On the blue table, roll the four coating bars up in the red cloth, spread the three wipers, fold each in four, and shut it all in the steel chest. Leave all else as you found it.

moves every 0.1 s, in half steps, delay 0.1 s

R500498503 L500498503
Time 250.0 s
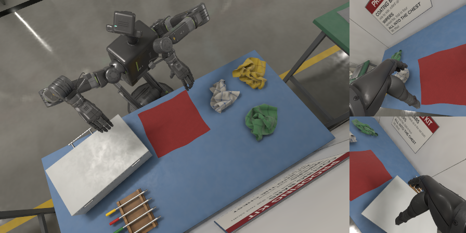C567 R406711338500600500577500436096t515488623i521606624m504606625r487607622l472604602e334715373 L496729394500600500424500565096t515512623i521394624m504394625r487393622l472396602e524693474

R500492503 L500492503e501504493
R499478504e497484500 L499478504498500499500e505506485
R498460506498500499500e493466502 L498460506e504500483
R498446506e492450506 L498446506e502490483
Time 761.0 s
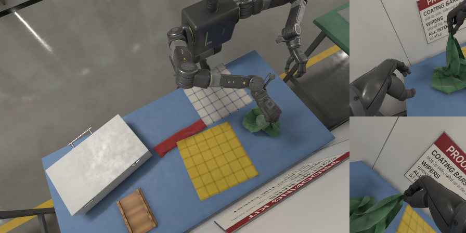C567 R608732343521594474559467426000t514544624i522550626m505544624r490543556l478542551e504688380 L652744411490586450449538577044t515482625i523423626m506424625r490460566l479461559e671711529

R493434518491504492500 L507508495486486525500
R493434518491504492500 L507506495485486527500
R494436516491504492500 L507508495486488528500
R494436516492502493500 L504508495486488525500
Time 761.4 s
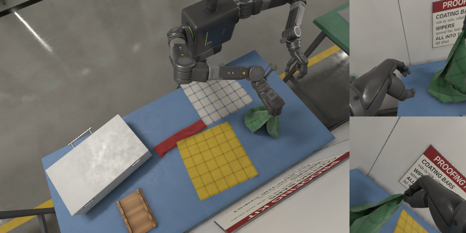C567 R608719346525591467555459427000t514544624i522550626m505544624r490543556l478542551e502682382 L653745409479578441435534568044t515482625i523423626m506424625r490460566l479461559e671713530

R494438513492502493500e492472512 L504508495486488525500
R491440511491502495500e491472513 L501508496486486525500
R491440511491502495500e491474513 L503508497488486526500
R489442509492502493500e491478511 L501508496488488526500
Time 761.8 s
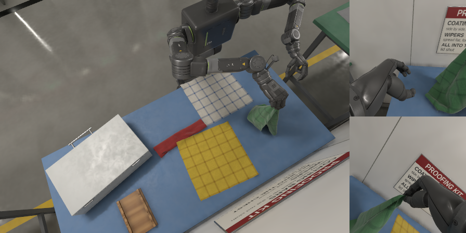C567 R607707348528588462552453429000t514544624i522550626m505544624r490543556l478542551e500677384 L654747408472567432424527559044t515482625i523423626m506424625r490460566l479461559e671715531

R491440508492502493500 L501506496485488527500
R491440508492500493500 L501508496486486525500
R491444508492500493500 L501510496486486525500
R491442508492502493500 L501508496486486525500
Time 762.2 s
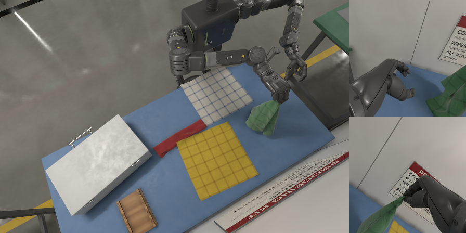C567 R606695349532584457549446431000t514544624i522550626m505544624r490543556l478542551e498673386 L655749407467554423415518549044t515482625i523423626m506424625r490460566l479461559e671717530

R491442508491502495500e495478515 L500508494485488527500
R491442508491502495500e494476516 L500508494488488526500e502506491
R491442508492502493500e494478513 L501508496488488526500e505504491
R491446508492502493500 L500506497488488524500
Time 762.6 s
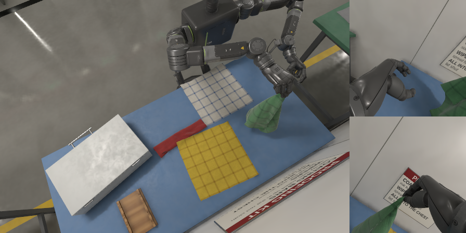C567 R605683350534581451546441434000t514544624i522550626m505544624r490543556l478542551e497668389 L656750405465540415409505540044t515482625i523423626m506424625r490460566l479461559e671718529

R492466503 L498506499491492516500
R495486503497500497500
hold
R497498500
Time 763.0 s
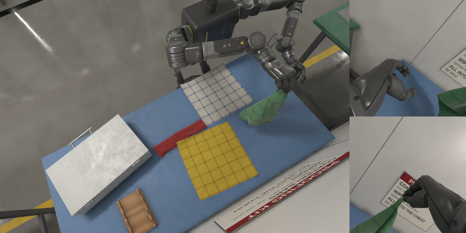C567 R604679351535579449545438435000t514544624i522550626m505544624r490543556l478542551e496667389 L656751405465534413407500537044t515482625i523423626m506424625r490460566l479461559e671719528

hold
hold
hold
hold
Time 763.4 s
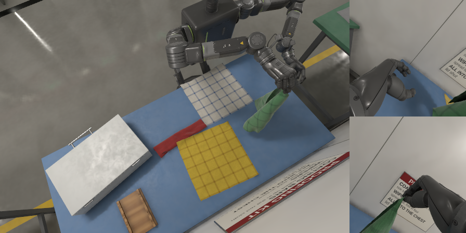C567 R604679351535579449545438435000t514544624i522550626m505544624r490543556l478542551e496667389 L656751405465534413407500537044t515482625i523423626m506424625r490460566l479461559e671719528

hold
hold
hold
hold
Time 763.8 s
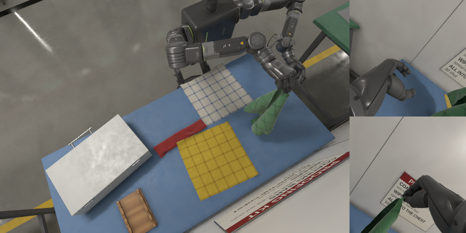C567 R604679351535579449545438435000t514544624i522550626m505544624r490543556l478542551e496667389 L656751405465534413407500537044t515482625i523423626m506424625r490460566l479461559e671719528

hold
hold
hold
hold
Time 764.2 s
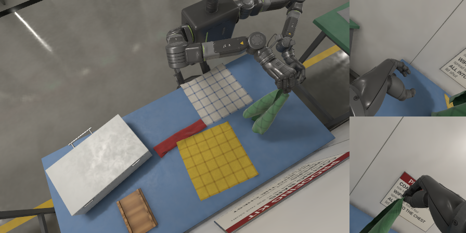C567 R604679351535579449545438435000t514544624i522550626m505544624r490543556l478542551e497667389 L656751405465534413407500537044t515482625i523423626m506424625r490460566l479461559e671719528

hold
hold
hold
hold
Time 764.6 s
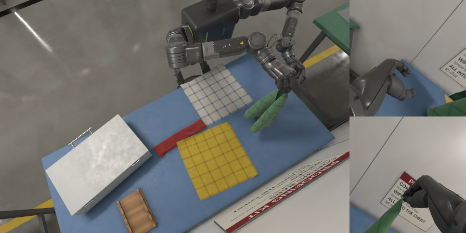C567 R604679351535579449545438435000t514544624i522550626m505544624r490543556l478542551e497667389 L656751405465534413407500537044t515482625i523423626m506424625r490460566l479461559e671719528

hold
hold
hold
hold
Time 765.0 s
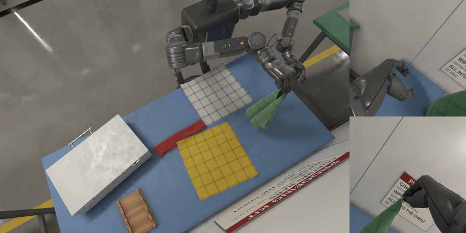C567 R604679351535579449545438435000t514544624i522550626m505544624r490543556l478542551e496667389 L656751405465534413407500537044t515482625i523423626m506424625r490460566l479461559e671719528

hold
hold
hold
hold
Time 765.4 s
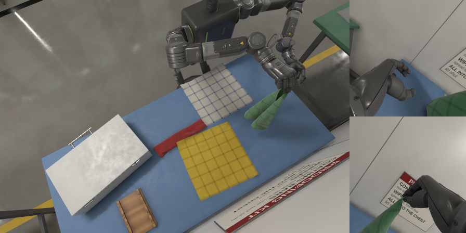C567 R604679351535579449545438435000t514544624i522550626m505544624r490543556l478542551e496667389 L656751405465534413407500537044t515482625i523423626m506424625r490460566l479461559e671719528

hold
hold
hold
hold
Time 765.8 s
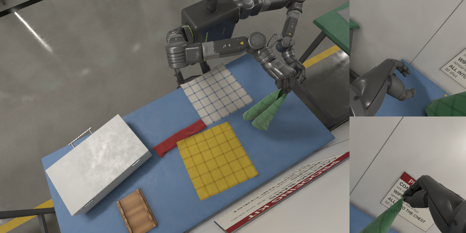C567 R604679351535579449545438435000t514544624i522550626m505544624r490543556l478542551e496667389 L656751405465534413407500537044t515482625i523423626m506424625r490460566l479461559e671719528

hold
hold
hold
hold
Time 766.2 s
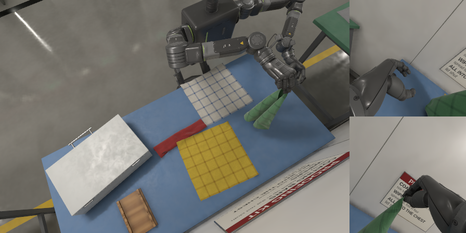C567 R604679351535579449545438435000t514544624i522550626m505544624r490543556l478542551e496667389 L656751405465534413407500537044t515482625i523423626m506424625r490460566l479461559e671719528

hold
hold
hold
hold
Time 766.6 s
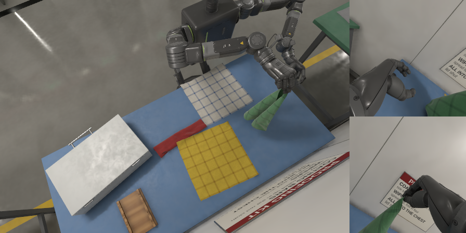C567 R604679351535579449545438435000t514544624i522550626m505544624r490543556l478542551e496667389 L656751405465534413407500537044t515482625i523423626m506424625r490460566l479461559e671719528

hold
hold
hold
hold
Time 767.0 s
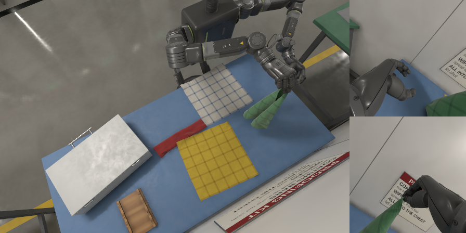C567 R604679351535579449545438435000t514544624i522550626m505544624r490543556l478542551e496667389 L656751405465534413407500537044t515482625i523423626m506424625r490460566l479461559e671719528

hold
hold
hold
hold
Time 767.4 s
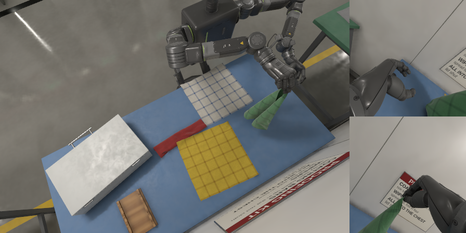C567 R604679351535579449545438435000t514544624i522550626m505544624r490543556l478542551e496667389 L656751405465534413407500537044t515482625i523423626m506424625r490460566l479461559e671719528

hold
hold
hold
hold
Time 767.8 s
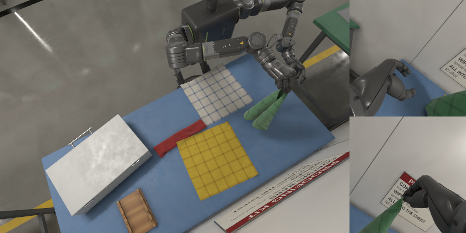C567 R604679351535579449545438435000t514544624i522550626m505544624r490543556l478542551e496667389 L656751405465534413407500537044t515482625i523423626m506424625r490460566l479461559e671719528

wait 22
R493498502500490500500 L494498498499500502500t500499500i500501500m500501500
R492498503502478501500 L494498495497502500500
R490498502502472501500 L494500495497504500500
R489496501500472500500 L494500495497504500500
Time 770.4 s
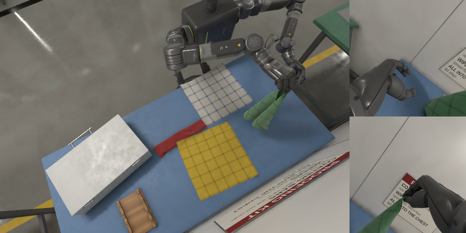C567 R604679351540579454553439441000t514544624i522550626m505544624r490543556l478542551e492670388 L655751404464533413408500538042t515482625i523424626m506424625r490460566l479461559e671720527

R490498502502472501500 L495500496496502502500
R492498503502472501500 L497500495496502502500e500512500
R492498503502472501500 L497500495496504502500e498516499
R492498503500472500500e478514494 L495500496
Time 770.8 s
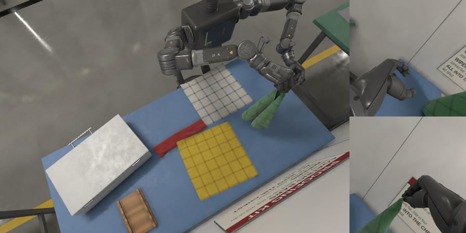C567 R603679352548580463564440452000t514544624i522550626m505544624r490543556l478542551e487674386 L655752403462530413408500540042t515482625i523424626m506425625r490460566l479461559e671722527

R490498502500472500500 L495498496497504500500
R490498502503474500500 L495498496496504502500
R492498501503474500500 L495500496
R493498502502472501500 L495502496499502502500
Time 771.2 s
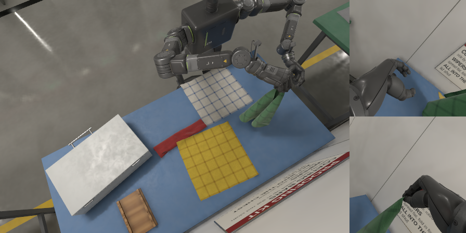C567 R602679353553580474572441464000t514544624i522550626m505544624r490543556l478542551e483677384 L654752402459528413409500542042t515482625i523424626m506425625r490460566l479461559e671724527

R493498502500472500500 L495500493497504500500
R492498503500472500500 L495500493496504502500i500501500
R492498501499472502500 L494500495496504502500t500495499i500503499m500502500r500500499
R493498502500472503500 L494500495496504502500t500499500i500501500m500501501r500501500
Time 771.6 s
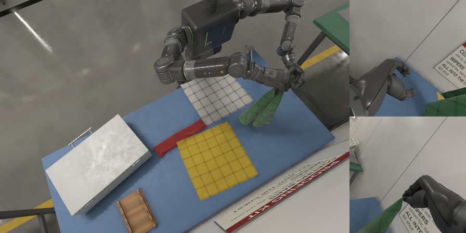C567 R601679353557581485578441479000t514544624i522550626m505544624r490543556l478542551e484684381 L653753400457526414411500545040t515481624i523426625m506425625r490460566l479461559e671727526

R495498503500472503500 L494502495497504500500m500501500
R493498505500472500500 L492502493497506500500
R492498503500472500500 L492500493496506502500
R490498502500470500500e526520491 L492502493497504503500r500499500
